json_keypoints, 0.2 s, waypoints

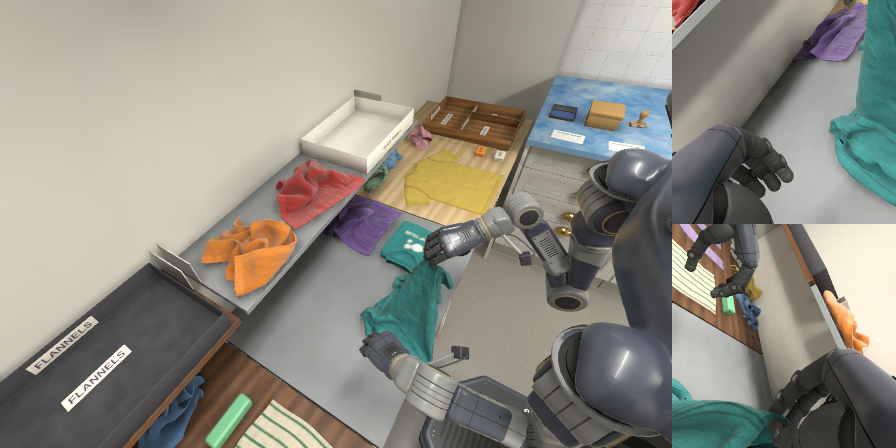R 371 -65 276, 49 6 -87, 48 81 32, 0, tips 16 47 121, 22 59 125, 4 59 124, -13 55 122, -27 56 109. L 376 198 197, 13 -7 -99, -86 49 -14, 40, tips 15 -19 124, 21 -74 125, 4 -74 125, -13 -75 122, -28 -77 109. Base. Camera 250 497 978, 43 -56 -71, -84 -54 -8
{"right": {"points": [313.0, -72.2, 381.1, 366.4, -73.0, 273.2, 376.1, -56.8, 279.7], "thumb": [15.8, 46.5, 121.2], "index": [21.9, 59.1, 125.2], "middle": [3.7, 58.8, 123.9], "ring": [-12.7, 54.5, 122.0], "little": [-27.5, 56.2, 109.1]}, "left": {"points": [360.8, 205.8, 315.5, 350.3, 212.3, 192.5, 401.5, 183.2, 201.0], "thumb": [15.1, -19.5, 124.4], "index": [20.9, -74.0, 125.3], "middle": [4.2, -74.1, 125.3], "ring": [-12.6, -75.2, 121.6], "little": [-27.7, -77.0, 109.3]}, "base": [0.0, 0.0, 0.000]}

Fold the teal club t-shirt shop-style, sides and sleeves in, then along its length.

{"right": {"points": [327.4, -68.2, 404.4, 380.4, -67.0, 296.3, 391.2, -51.4, 303.7], "thumb": [16.7, 56.1, 117.2], "index": [20.2, 49.2, 121.8], "middle": [3.9, 56.5, 122.8], "ring": [-12.7, 55.3, 122.1], "little": [-27.4, 56.6, 109.1]}, "left": {"points": [355.8, 219.4, 316.3, 349.2, 223.5, 192.9, 400.2, 194.5, 203.7], "thumb": [15.2, -19.4, 124.4], "middle": [4.2, -74.2, 125.4], "ring": [-12.6, -75.0, 121.6], "little": [-27.7, -76.8, 109.3]}, "base": [0.0, -0.1, 0.000]}
